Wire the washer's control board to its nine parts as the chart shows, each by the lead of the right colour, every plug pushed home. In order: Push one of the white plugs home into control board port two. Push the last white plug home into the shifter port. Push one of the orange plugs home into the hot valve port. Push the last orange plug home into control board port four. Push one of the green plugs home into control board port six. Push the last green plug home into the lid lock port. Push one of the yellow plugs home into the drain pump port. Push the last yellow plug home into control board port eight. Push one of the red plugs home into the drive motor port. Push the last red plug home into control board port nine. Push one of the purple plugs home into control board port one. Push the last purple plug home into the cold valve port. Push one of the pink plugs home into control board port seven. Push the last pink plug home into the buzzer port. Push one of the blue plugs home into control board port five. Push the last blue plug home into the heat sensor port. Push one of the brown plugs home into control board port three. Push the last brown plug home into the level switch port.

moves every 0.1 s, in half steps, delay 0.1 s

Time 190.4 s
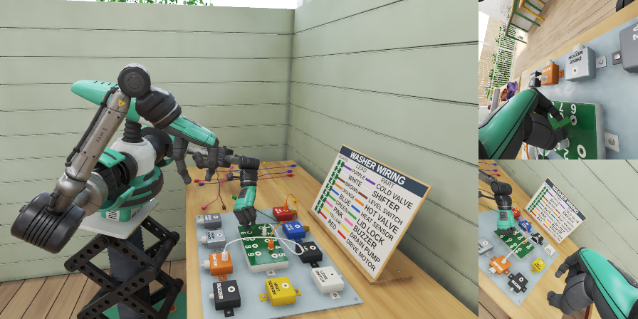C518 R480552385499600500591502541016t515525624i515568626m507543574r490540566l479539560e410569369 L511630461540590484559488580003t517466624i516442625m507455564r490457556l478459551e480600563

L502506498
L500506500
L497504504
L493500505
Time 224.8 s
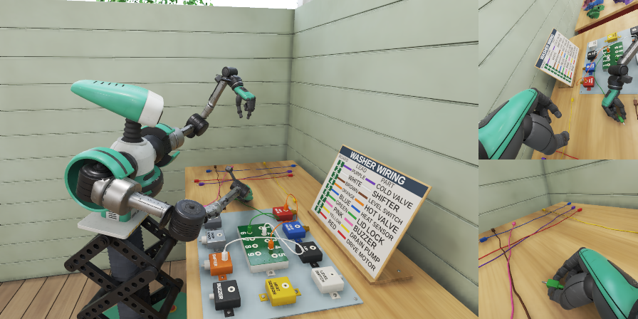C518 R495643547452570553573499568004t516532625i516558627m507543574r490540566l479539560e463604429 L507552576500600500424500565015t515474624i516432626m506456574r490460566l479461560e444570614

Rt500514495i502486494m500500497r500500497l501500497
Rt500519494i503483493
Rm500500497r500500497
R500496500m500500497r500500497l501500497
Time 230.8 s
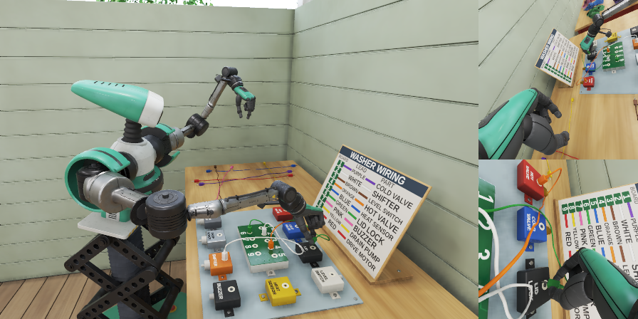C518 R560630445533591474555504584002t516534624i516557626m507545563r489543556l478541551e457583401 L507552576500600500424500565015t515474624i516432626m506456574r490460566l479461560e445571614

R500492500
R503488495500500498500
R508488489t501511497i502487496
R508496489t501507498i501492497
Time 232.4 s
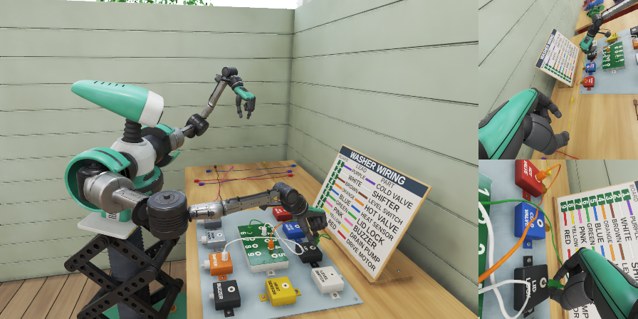C518 R562630444534590474555504584003t516533624i516557626m507545563r489543556l478541551e458584402 L507552576500600500424500565015t515474624i516432626m506456574r490460566l479461560e445571614

R491502504t502512497i502488496
Rt501508498i501491497
R498500502
Rt501508498
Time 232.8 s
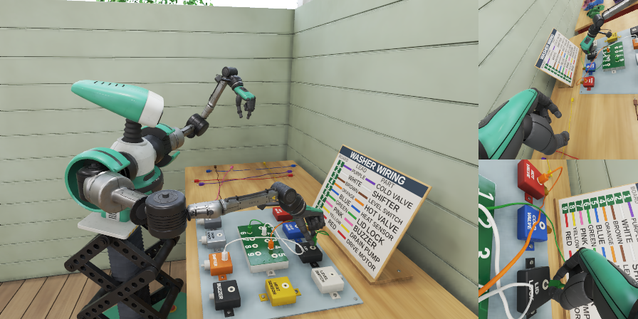C518 R561631445534590474555504584003t516533624i516557626m507545563r489543556l478541551e457583401 L507552576500600500424500565015t515474624i516432626m506456574r490460566l479461560e445571614

Rm500500501
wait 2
R498500498t502509497
R498502498m500500499
R498502498
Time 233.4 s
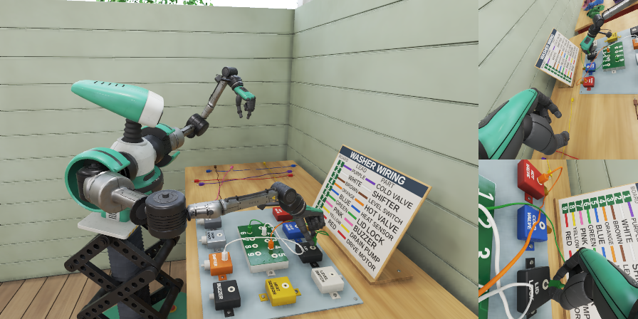C518 R561631445534590474555504584003t516533624i516557626m507545564r489543556l478541551e457583401 L507552576500600500424500565015t515474624i516432626m506456574r490460566l479461560e445571614

R498504498t501510497i502489496
R498506498t501512497i502487496
R498508498t502514496i503485495
R498510498t502516495i503484494
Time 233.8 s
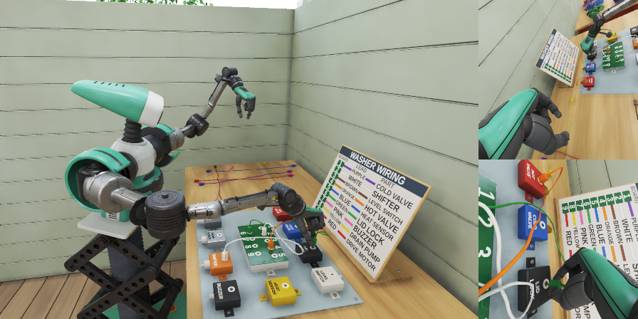C518 R561631444534590474555504584002t516534624i516557626m507545563r489543556l478541551e457583400 L507552576500600500424500565015t515474624i516432626m506456574r490460566l479461560e445571614

R498512498t502517494i503481492
R498512498t502519493i503479491
R500510498
R498508498i504480492
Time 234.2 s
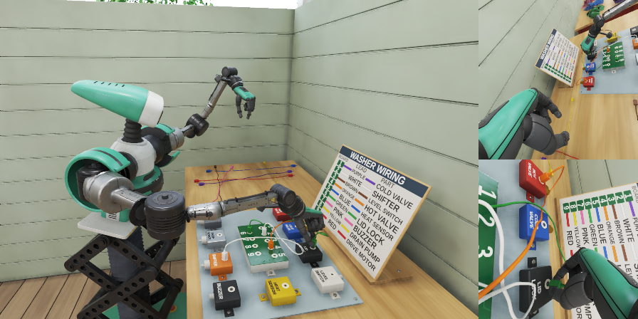C518 R560632444534590474555503584002t516534624i517557626m507545563r489543556l478541551e457584400 L507552576500600500424500565015t515474624i516432626m506456574r490460566l479461560e445571614

hold
Rt504519493i498479490
Rt504518494i494482492
hold
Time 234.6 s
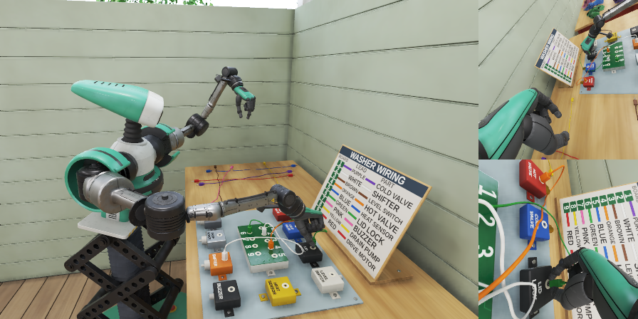C518 R560632445534590474555503584000t512535624i523555626m507545563r489543556l478541551e457584400 L507552576500600500424500565015t515474624i516432626m506456574r490460566l479461560e445571614

hold
hold
hold
R500504498
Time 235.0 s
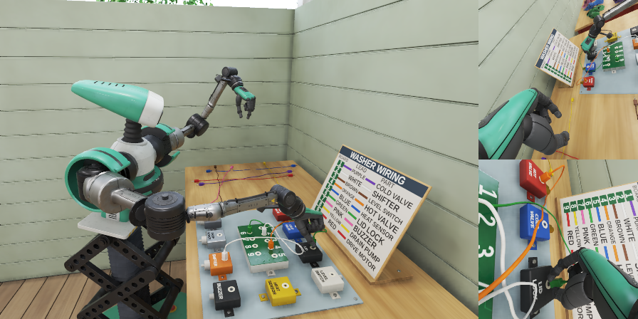C518 R560633444534590474555503584000t509536623i528551625m507545563r489543556l478541551e457584400 L507552576500600500424500565015t515474624i516432626m506456574r490460566l479461560e445571614

hold
R500502498501500504500t507517494i491487494
R503498496511502515500t507510497i490493497m500500503r500500502l500499501
R505496495521502525500t506499500i490504499m499499508r500499503l501498506
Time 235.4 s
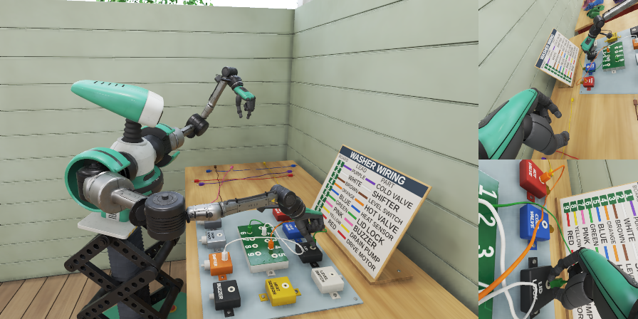C518 R560633445532592475555504584000t509536623i524554625m507545563r489543556l478541551e457584402 L507552576500600500424500565015t515474624i516432626m506456574r490460566l479461560e445571614

R508494491525502528500t506494501i495508500m499500508r501498509l501498505
R506488493521500525500t505494501i498509500m500500506l500499504
R503468496513500515500t503495501i497508500m500500502r500499505l500500502
R498454500t501498500i498504499m500500502r500500502l500500502
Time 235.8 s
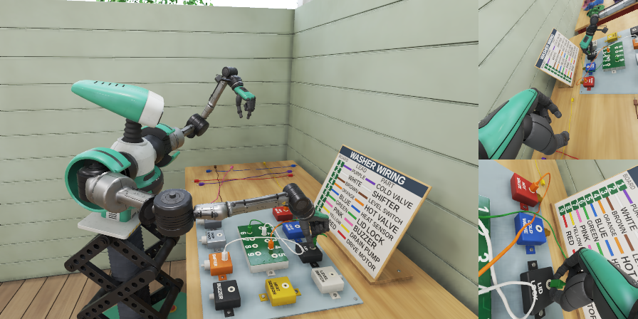C518 R561631444515598490555500584009t515530624i516564626m506544571r490541564l478539556e461584409 L507552576500600500424500565015t515474624i516432626m506456574r490460566l479461560e445571614

R498464500i499500500m500500502r500499501
Ri500499500m500500502l500500502
R500500500
Rm500500501
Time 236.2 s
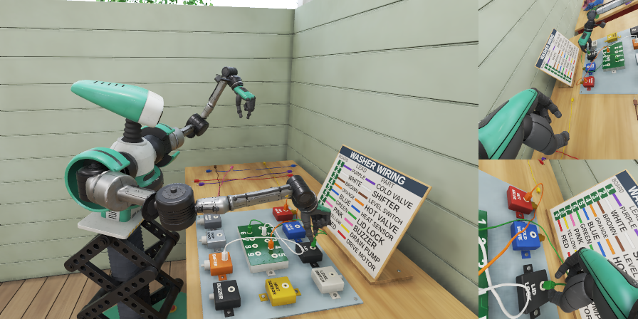C518 R560626444514599491555500583011t515529624i515565626m506544573r490540566l478539558e461582409 L507552576500600500424500565015t515474624i516432626m506456574r490460566l479461560e445571614

Ri500499500l501500501
R500498500500500498500t499504500i500495500
R500496500503498495500
R500498498506498493500t500504500i501495500
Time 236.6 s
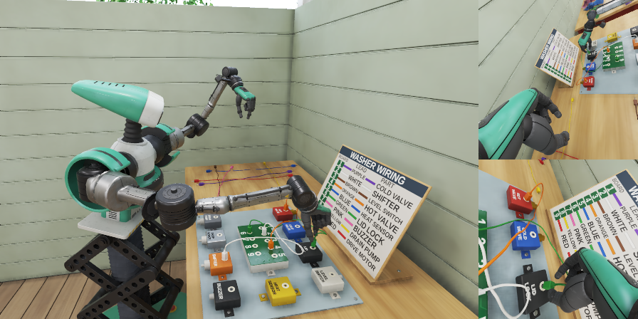C518 R560626444515598491555499584008t515530624i515563626m506544574r490540566l479539559e461583408 L507552576500600500424500565015t515474624i516432626m506456574r490460566l479461560e445571614

R498500498507498495500t500504500i500495500
R498502500507498495500t500504500i500497500
R498500500507498495500t501504499i501495498
R498502500t500499500i500499500
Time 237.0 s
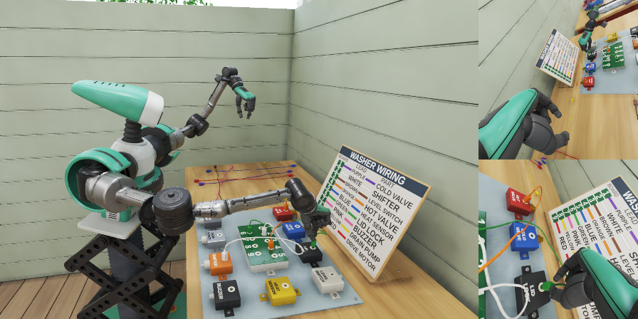C518 R561626444519598496554494584000t515535624i516558626m506544574r490540566l479539559e460585405 L507552576500600500424500565015t515474624i516432626m506456574r490460566l479461560e445571614

R500502500t500502499i500497499
R500506498502500500500t500508498i501491498m500500498r500501498l500500498
R500510500t502516495i503484494m500500497r500500497l500500497
R498514500t501512496i502488495m500500497
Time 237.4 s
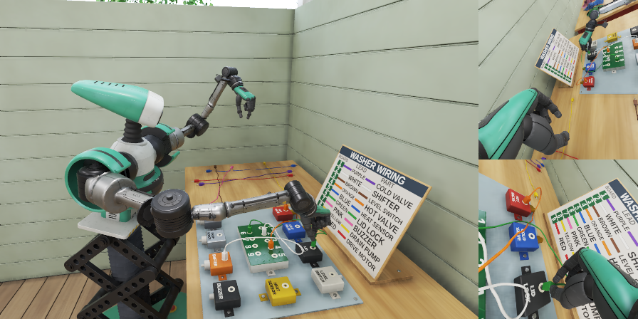C518 R561626444519598498553491584000t515539623i517553624m506544573r490540565l479539559e459585405 L507552576500600500424500565015t515474624i516432626m506456574r490460566l479461560e445571614

R500520498t501503499i501498499m500500497r500500497l501500497
R501528496t501502500i500499500m500500497r500500497
R501536494t501501500i500501501m500500497l500501498
R501538494498500502500t501500500m500500497r500501498l500501498
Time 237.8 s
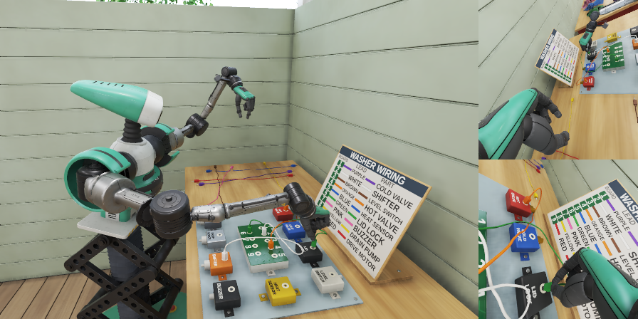C518 R560627444521598499553490584000t514540623i517552624m506544569r491540561l479539555e459586405 L506552576501600500424500565015t515474624i516432626m506456574r490460566l479461560e444570614

R503540495t502498501i500499500
R503540495i500499500m500500501r499501500l500500501
Rt502497502i500501500r499500502
R503538495m500500503l500499502
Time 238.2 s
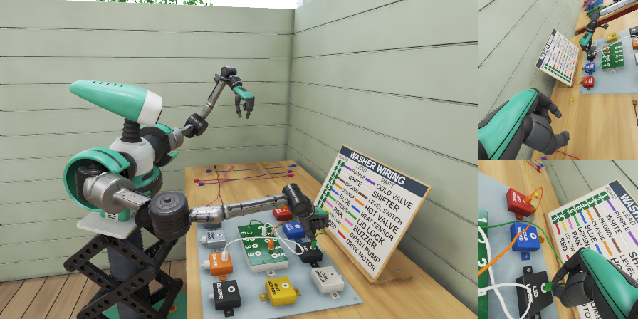C518 R560628444521598498553490584000t514541622i517553625m506544568r490541560l479540554e459587405 L506552576501600500424500565015t515474624i516432626m506456574r490460566l479461560e444571614

R503538495r500500502l500499502
Rm500500502r500500502
Rt501495501m500500502l500500502
Rr500500502
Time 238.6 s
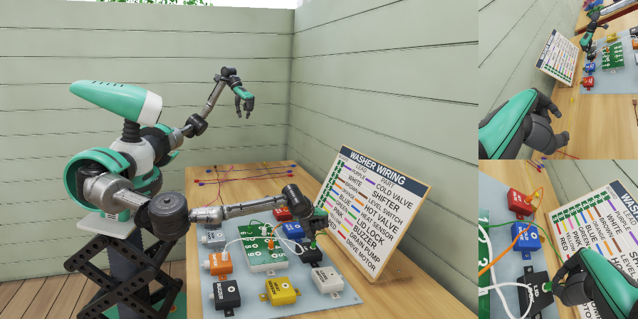C518 R560628444521598498553490584000t514542623i517554625m506544570r490540563l478539557e459587404 L506552576501600500424500565015t515474624i516432626m506456574r490460566l479461560e445571614

R505530497t501495502i499501501
R503512496496502507500t501494502i499504501m500500502l501500501e505488505
R500492498494504509500t501491502i499509501r500500501l501500501
R502490498494504509500t501489501i499511500m500500502r500500502
